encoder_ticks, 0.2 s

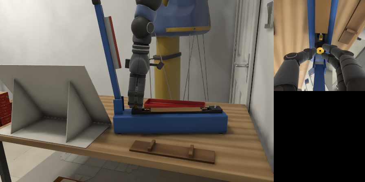R joints 21 105 -73 87 -45 11 140, 254 -1003 111, -10 -7 -99, 51 -86 1, 14, tips 0 -20 176, 15 18 178, -15 17 178. Torso joints 908. Base. Camera 694 -1597 356, -57 78 -27, 81 58 -4
2292,3243,1220,3033,1534,2178,3644,14,0,-20,176,15,18,178,-15,17,178,908,0,0,2048

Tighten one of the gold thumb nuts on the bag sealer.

2317,3230,1218,3009,1494,2199,3815,0,0,-11,173,15,11,176,-15,11,176,908,0,0,2048
